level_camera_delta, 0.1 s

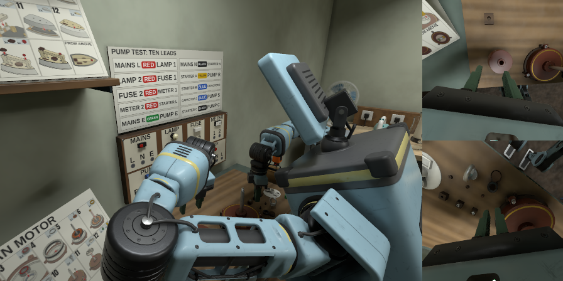R 202 559 860, 0 100 1, 5 1 -100, 13. L -58 432 610, -14 97 21, 84 0 54, 45. Base. Camera 651, 0 33 94, 100 -1 0

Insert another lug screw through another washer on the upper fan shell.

R493504545500523500500 L500500500
